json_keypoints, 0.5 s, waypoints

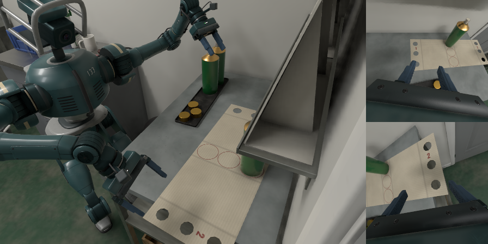R 622 -67 107, 44 38 -81, 23 -92 -31, 105. L 402 472 279, 71 -3 -70, -4 -100 0, 55. Base. Camera 983 -248 656, -59 52 -63, 70 72 -6
{"right": {"points": [569.3, -112.6, 204.4, 607.4, -9.0, 126.1, 636.0, -124.4, 87.3]}, "left": {"points": [316.1, 475.5, 363.5, 400.0, 434.5, 279.4, 403.3, 509.5, 279.6]}, "base": [0.0, 0.0, 0.000]}

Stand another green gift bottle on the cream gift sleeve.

{"right": {"points": [569.4, -112.6, 204.5, 607.5, -9.1, 126.1, 636.0, -124.4, 87.3]}, "left": {"points": [191.7, 558.4, 366.0, 273.9, 520.1, 278.8, 275.2, 595.2, 279.5]}, "base": [0.0, 0.2, 0.000]}
